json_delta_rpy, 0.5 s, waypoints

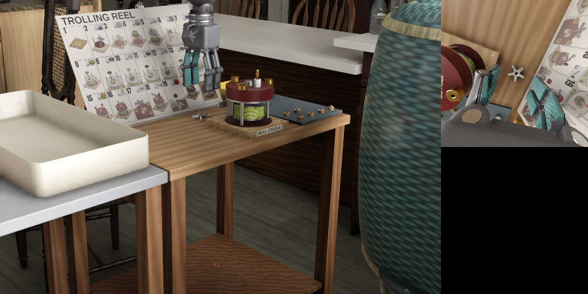R 725 -72 98, 0 -1 -100, 100 -3 0, 63. Camera -363 1101 473, 62 -71 -33, -75 -66 1

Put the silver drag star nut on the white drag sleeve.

{"arm": {"position": {"x": 7.7, "y": 0.3, "z": -79.0}, "rotation": {"roll": 0.4, "pitch": -0.2, "yaw": 5.8}}}
